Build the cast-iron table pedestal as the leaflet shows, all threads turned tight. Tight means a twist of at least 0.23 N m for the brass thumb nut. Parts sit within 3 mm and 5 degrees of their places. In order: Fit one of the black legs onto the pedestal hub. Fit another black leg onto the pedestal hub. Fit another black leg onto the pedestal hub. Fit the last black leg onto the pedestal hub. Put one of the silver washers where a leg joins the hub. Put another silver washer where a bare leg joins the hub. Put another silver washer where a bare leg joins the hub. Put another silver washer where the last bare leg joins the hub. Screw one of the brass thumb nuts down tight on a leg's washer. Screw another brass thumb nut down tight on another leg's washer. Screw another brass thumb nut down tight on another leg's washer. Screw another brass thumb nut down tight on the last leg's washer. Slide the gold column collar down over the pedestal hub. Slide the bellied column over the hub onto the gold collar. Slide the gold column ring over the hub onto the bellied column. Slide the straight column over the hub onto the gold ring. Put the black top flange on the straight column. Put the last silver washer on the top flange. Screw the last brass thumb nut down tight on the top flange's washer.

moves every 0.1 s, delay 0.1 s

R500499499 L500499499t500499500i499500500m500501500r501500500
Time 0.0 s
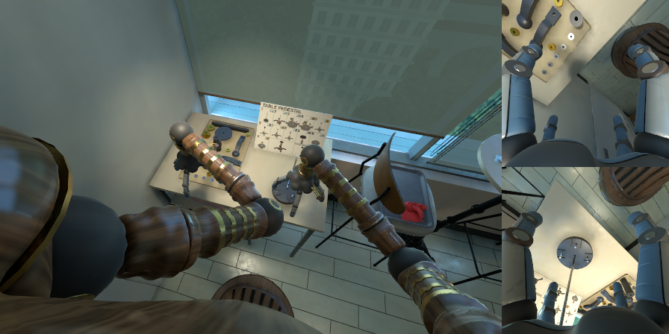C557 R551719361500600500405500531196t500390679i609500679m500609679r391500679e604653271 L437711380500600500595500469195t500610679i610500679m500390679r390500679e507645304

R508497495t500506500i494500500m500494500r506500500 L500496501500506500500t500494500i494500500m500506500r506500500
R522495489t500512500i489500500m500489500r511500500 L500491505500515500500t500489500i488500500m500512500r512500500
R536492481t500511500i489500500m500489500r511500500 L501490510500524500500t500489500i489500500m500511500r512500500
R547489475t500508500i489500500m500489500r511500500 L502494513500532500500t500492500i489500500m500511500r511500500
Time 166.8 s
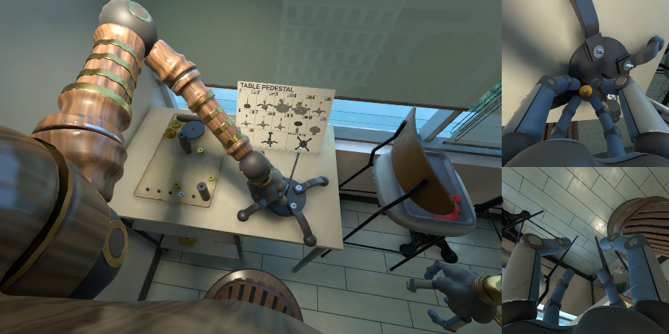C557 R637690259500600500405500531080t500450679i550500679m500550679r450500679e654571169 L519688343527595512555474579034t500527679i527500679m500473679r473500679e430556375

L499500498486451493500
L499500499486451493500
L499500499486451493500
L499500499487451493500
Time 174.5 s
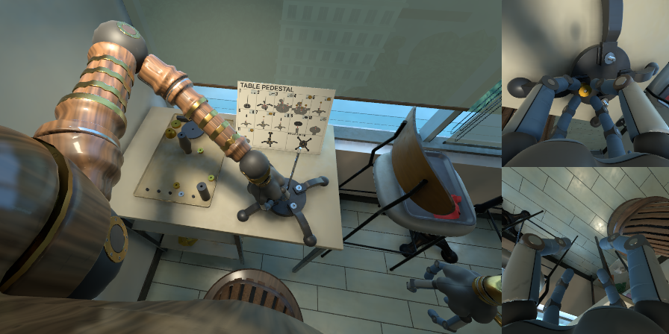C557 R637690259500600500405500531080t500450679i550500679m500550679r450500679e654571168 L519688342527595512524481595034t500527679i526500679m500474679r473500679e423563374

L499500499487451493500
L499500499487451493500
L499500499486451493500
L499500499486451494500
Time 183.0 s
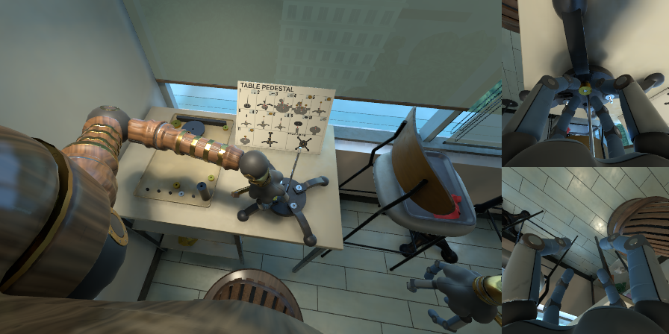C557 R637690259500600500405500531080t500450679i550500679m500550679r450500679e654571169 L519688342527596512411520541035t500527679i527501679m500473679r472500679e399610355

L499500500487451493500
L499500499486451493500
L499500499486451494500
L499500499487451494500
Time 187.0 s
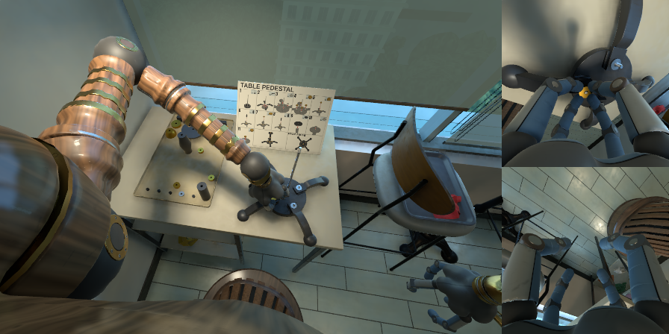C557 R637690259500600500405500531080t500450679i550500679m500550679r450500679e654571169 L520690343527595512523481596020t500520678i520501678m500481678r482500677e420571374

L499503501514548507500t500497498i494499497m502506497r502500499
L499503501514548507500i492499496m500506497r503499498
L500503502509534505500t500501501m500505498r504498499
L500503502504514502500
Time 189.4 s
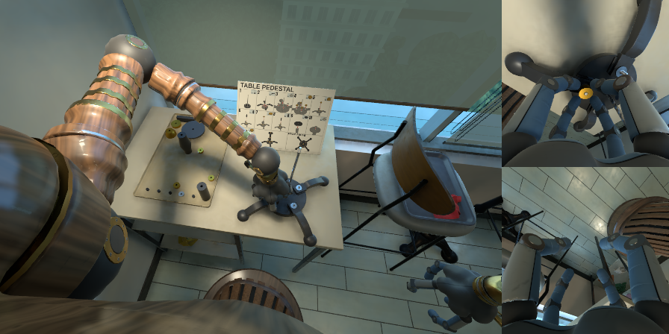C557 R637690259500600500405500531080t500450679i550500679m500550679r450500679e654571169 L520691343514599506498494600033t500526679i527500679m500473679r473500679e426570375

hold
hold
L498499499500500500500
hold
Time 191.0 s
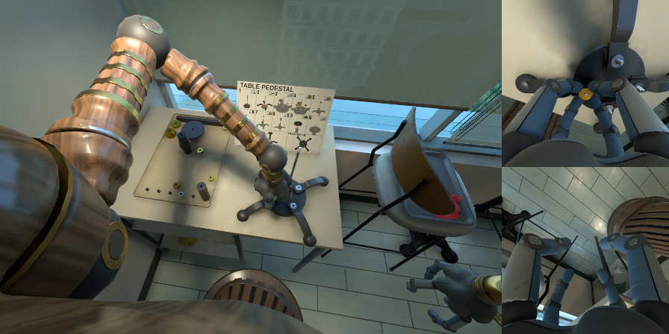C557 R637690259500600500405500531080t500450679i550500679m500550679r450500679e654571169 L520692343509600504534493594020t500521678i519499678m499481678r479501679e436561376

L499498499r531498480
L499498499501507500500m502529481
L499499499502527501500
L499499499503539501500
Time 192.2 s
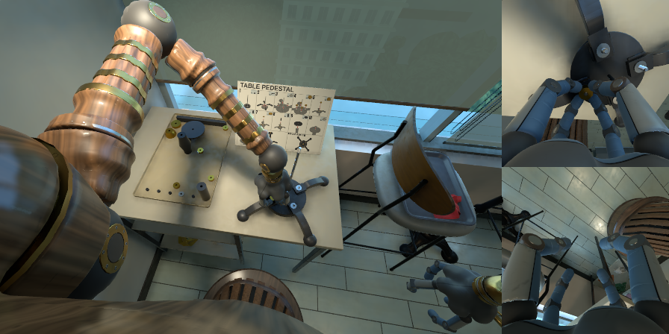C557 R637690259500600500405500531080t500450679i550500679m500550679r450500679e654571168 L520692343509599504568491572024t500523679i521498679m498479679r478502679e443555376

Lt500501499i501500499m500499499r498500499
Lt500503499i502500499m500498499r497500499
Lm500497499
Lt500501500m500498500
L498499500498484499500i501501500m501498500r499499500e493508500
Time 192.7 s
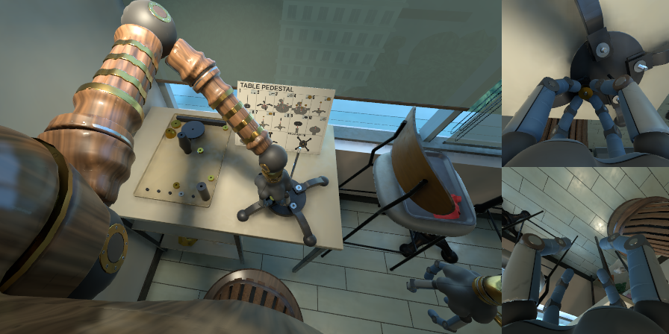C557 R637690259500600500405500531080t500450679i550500679m500550679r450500679e654571169 L520692343509599505569490572029t500526678i524498678m498477678r475502678e443554376

L498498500496462498500i502502501m501498501r499499501
L498498499495450498500m501498501
L499499499495448498500m501499501e476533498
L499499500497463498500t500501500r500499500
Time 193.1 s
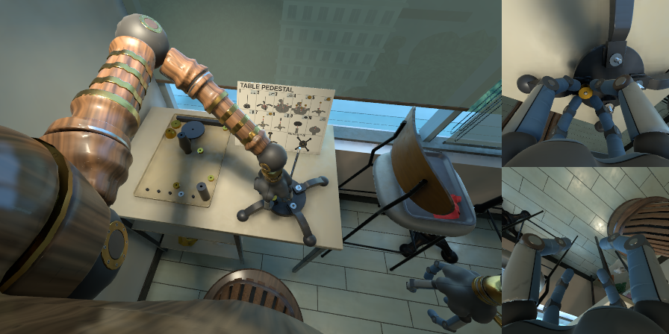C557 R637690259500600500405500531080t500450679i550500679m500550679r450500679e654571169 L520691343509600504528494596031t500526678i525499679m499474678r474501679e435563376

L499500499499484499500
hold
hold
L500500499501501500500i499500500m500501500r501500500
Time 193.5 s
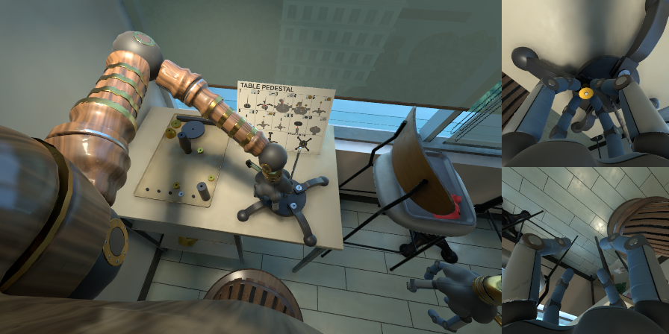C557 R637690259500600500405500531080t500450679i550500679m500550679r450500679e654571169 L520691342509599504493497600033t500526678i526500679m500474679r474500679e430569375

L500502499t500496500i495500500m500505500r505500500
Lm500505500
L499500500501504500500t500496501i495500500m500506500r506500500
L499499499502523501500t500501501i500501500m500506500r506500500
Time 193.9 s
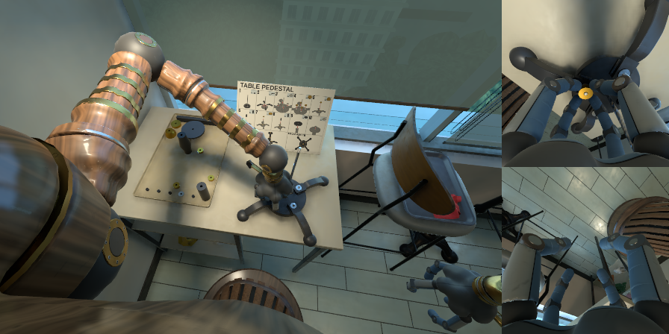C557 R637690259500600500405500531080t500450679i550500679m500550679r450500679e654571169 L520692343509599504494496600027t500524679i523499679m500477679r477500679e431569375

L499500499504539502500t500499500i497501499m500502499r503500499e523473503
L499500499503529501500t500490494i486502492m502513492r514498492
Lt500481489i473503484m503523485r524498484
Lt500477486i466504478m504530480r530499480
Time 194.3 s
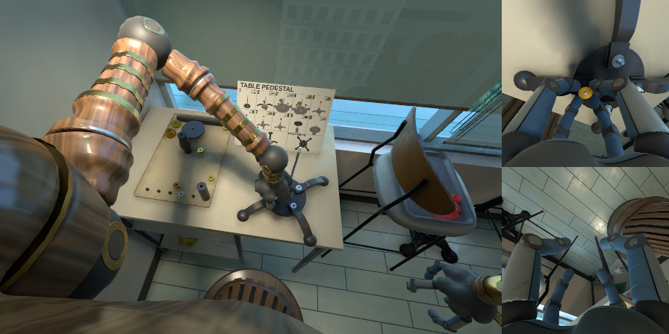C557 R637690259500600500405500531080t500450679i550500679m500550679r450500679e654571169 L520692342509599505533492594024t500523679i523497679m498480679r480500679e437561376

Lt500479487i467506479r528499481
Lt500484491i475504486m504522487r521500487
Lt500495497i492502496m502508496r508500496
Lt500501500i501500500m500499500r499500500
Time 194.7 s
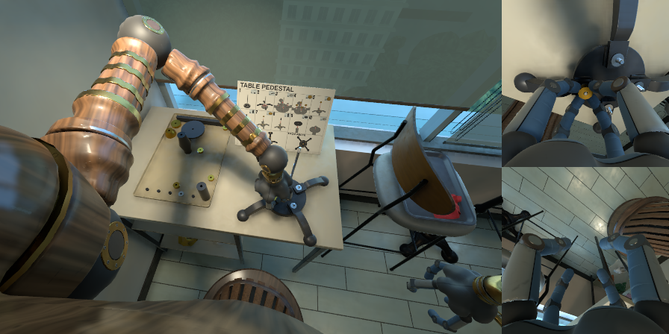C557 R637690259500600500405500531080t500450679i550500679m500550679r450500679e654571169 L520692342509599505534492594021t500522678i522496679m497481678r481500678e437561376

Lt500501500i502500500m500499500r499500500
Lt500502500i502500500m500498500r499500500
L499499500i502501499r498500499
Lt500503500i503501500m501498499r498500499
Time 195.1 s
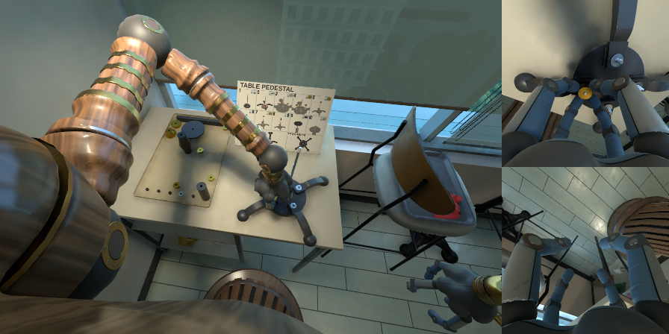C557 R637690259500600500405500531080t500450679i550500679m500550679r450500679e654571169 L520692342509599505534492594027t500525679i525495679m497478679r479500679e437561376

Lt500501500i502501500r498500499
Li501500500m501498499r499500500
Lm500499500
L499499499500497500500i500501500m500498500r497500500
L499499499498478499500i500502500m501498501r497500501
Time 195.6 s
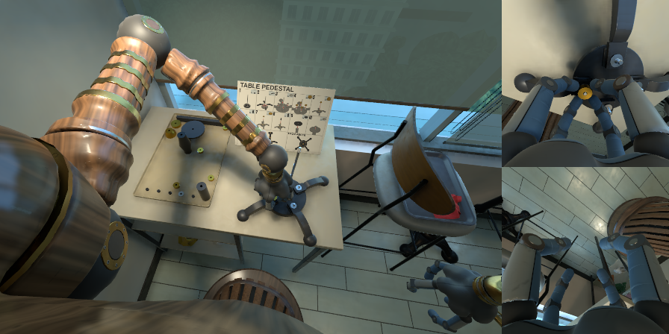C557 R637690259500600500405500531080t500450679i550500679m500550679r450500679e654571169 L520691343509599505534492594031t500526678i527496679m498476678r477500678e437561376

L499498499496461498500t500501500i500503500m502498501r497500501
L498498500497471498500
L498499500499490499500m501499500
Li500501500
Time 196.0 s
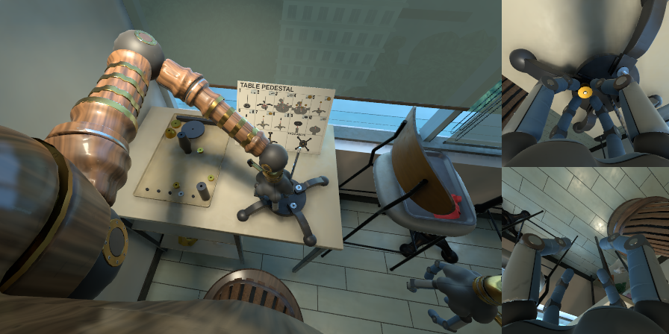C557 R637690259500600500405500531080t500450679i550500679m500550679r450500679e654571169 L520691343510599504495496600033t500527678i527499679m499474679r474500679e431569375

hold
Lt500498500i498501500m500502500r503500500
L499501499t500496500i496500500m500504500r505500500
L498502500t500496500i495500500m500505500r505500500
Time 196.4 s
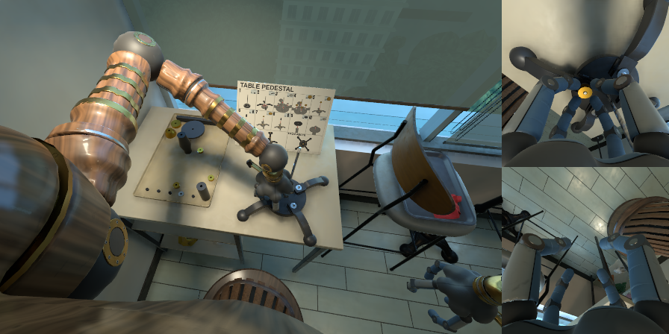C557 R637690259500600500405500531080t500450679i550500679m500550679r450500679e654571169 L520691343509599504494496600033t500527678i526500679m500474679r474500679e431569375

Lt500496500i495500500m500505500r505500500
L498500499501503500500t500501500i501500500m500505500r505500500
L499500499502522501500t500499500i498500499m500501499r502500499e516483502
L499500499504539502500t500492496i487500494m501511494r512500493
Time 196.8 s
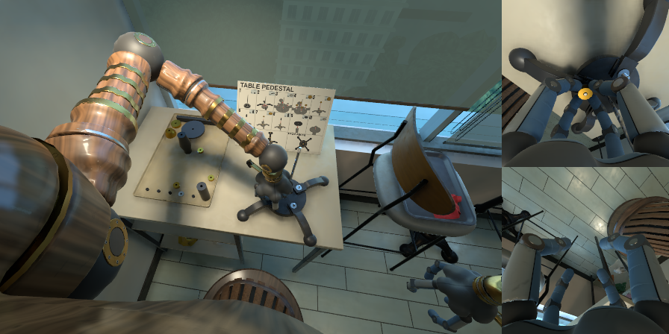C557 R637690259500600500405500531080t500450679i550500679m500550679r450500679e654571169 L520692343510599505496496600025t500523679i523500679m499478679r478500680e431569375

L499500500503529502500t500484491i477501487m502521487r522498486
L498500500501511501500t500479487i467504479m504530480r531497479
L498499500t500482490i470506482m506526484r527496483
Lt500481489i468508480m507528482r529496481
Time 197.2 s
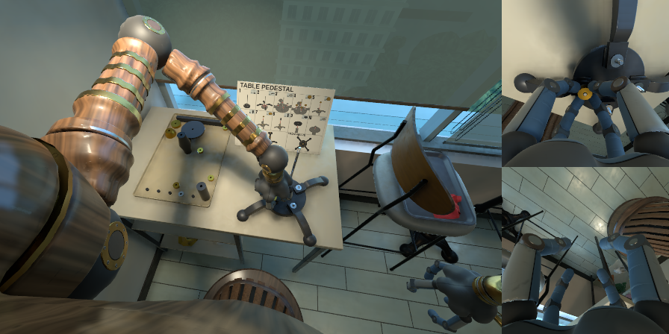C557 R637690259500600500405500531080t500450679i550500679m500550679r450500679e653571169 L520692343509600505534492594021t500521677i522496678m496480678r481502678e437561376

L498498500500503499500m508528482r529495481
L499499500502522500500i469509480
L499499500504539502500m509528482
L499498500503530501500
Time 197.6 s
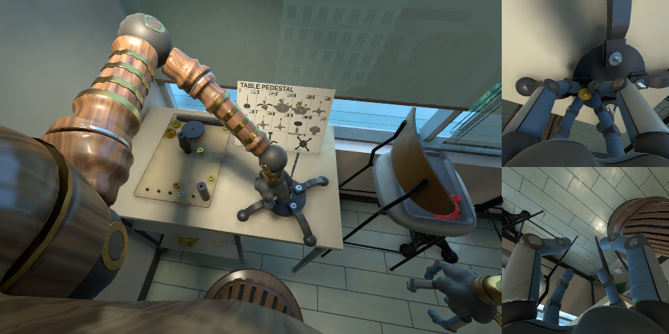C557 R637690259500600500405500531080t500450679i550500679m500550679r450500679e654571169 L520692343509599504547492588020t500521678i522496678m495481677r481502678e439559376

Li469511480m513527482r529492481
Li469513480r528490482
hold
Lt500485492i475506485m507522487r522496487
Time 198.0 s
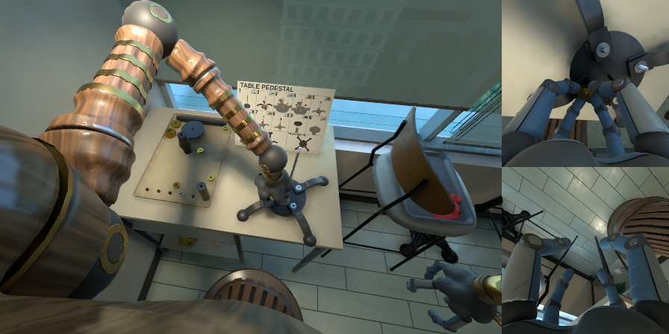C557 R637690259500600500405500531080t500450679i550500679m500550679r450500679e654571169 L520692343509599504568490572020t500521678i521495678m494481677r481504678e443555376

Lt500495497i491502496m504507496r508497496
L499498500501501500500t500501500i500498500m501500500r499500500
Lt500501500i501499500m501499500
Lt500502500i502500500m501499500r499500500
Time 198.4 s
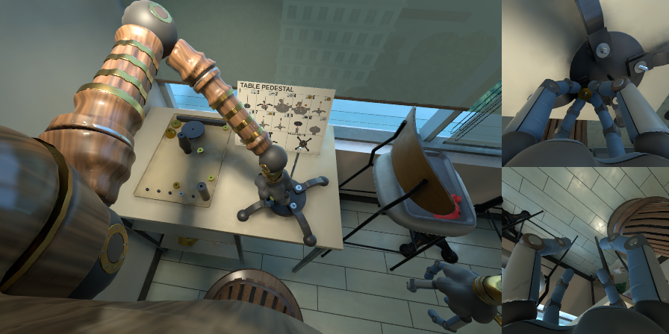C557 R637690259500600500405500531080t500450679i550500679m500550679r450500679e654571169 L520692343509599505568490572022t500522678i522495678m492480678r480505678e443555376

Lt500502499i502501499m502499499r499500499
Lt500506500i506502499m503494499r493499499
Lt500506501i507503500m505491500r491497500
Lt500505501i506504501m505492501r492496501
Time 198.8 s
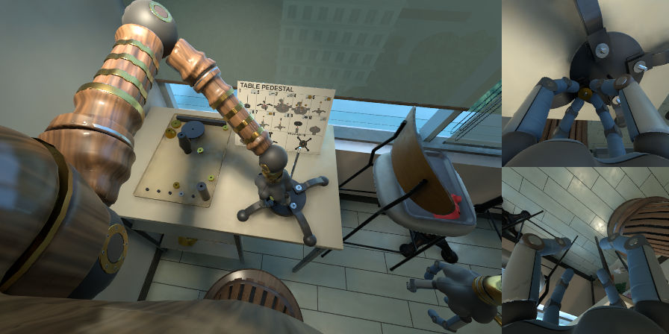C557 R637690259500600500405500531080t500450679i550500679m500550679r450500679e654571169 L520692343509599505569490572032t500527678i526496678m494475677r475504677e443554376

Lm504496502
L499499499499496500500i501502501
L499497499498477499500e489510501
L499495499496457498500i500501500m501500500
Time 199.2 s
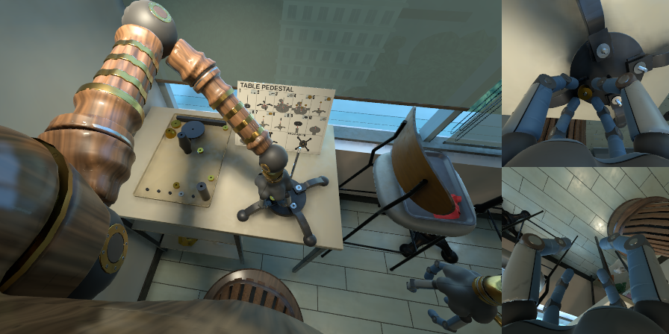C557 R637690259500600500405500531080t500450679i550500679m500550679r450500679e654571169 L520692343509599505563491577041t500530678i531499679m499469679r470501678e443555376

L498497499495449497500
L498499500496451497500e476530498
L498500500498469498500
hold
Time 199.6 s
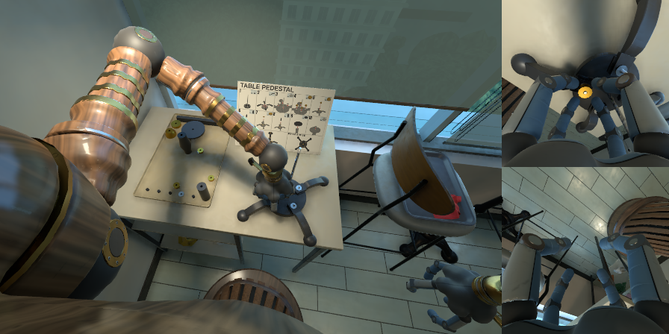C557 R637690259500600500405500531080t500450679i550500679m500550679r450500679e654571169 L520691343510599505498495600041t500530678i530500679m500469679r469501679e432566375

L500500499500499500500
L500499499
L499500499t500498500i498500500m500503500r502499500
L499502499t500496500i495500500m500505500r504499500
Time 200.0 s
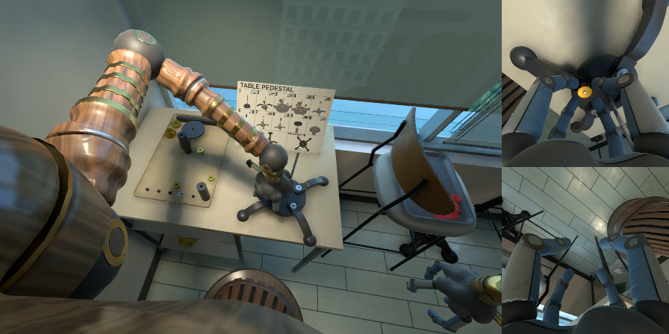C557 R637690259500600500405500531080t500450679i550500679m500550679r450500679e654571169 L520691343509599505494496600041t500530678i530500679m500469679r469501679e431568375

L499504499m500505500r504500500
Lt500496500i495500500m500505500r504500500
Lt500496500i495500500m500505500r504500500
Lt500496500i495500500m500505500r505500500
